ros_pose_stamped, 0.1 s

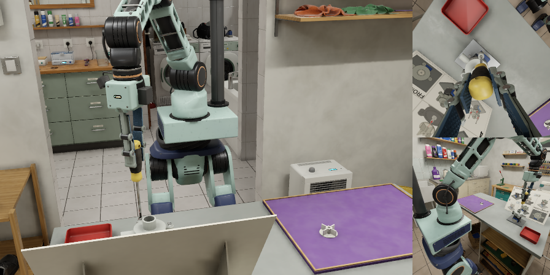R 547 -226 278, 0 0 -100, -84 54 0, 31. Base. Camera 1452 -252 636, -92 20 -34, 22 97 -2
pose: {position: {x: 0.5469, y: -0.2255, z: 0.2780}, orientation: {x: 0.479, y: -0.878, z: -0.002, w: 0.000}}
gripper: {position: 0.0305}
base: {forward: 0.0000, left: 0.0000, turn_left: 0.000}

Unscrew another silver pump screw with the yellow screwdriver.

pose: {position: {x: 0.5462, y: -0.2263, z: 0.2790}, orientation: {x: 0.274, y: -0.962, z: -0.002, w: 0.000}}
gripper: {position: 0.0000}
base: {forward: -0.0001, left: 0.0000, turn_left: 0.000}
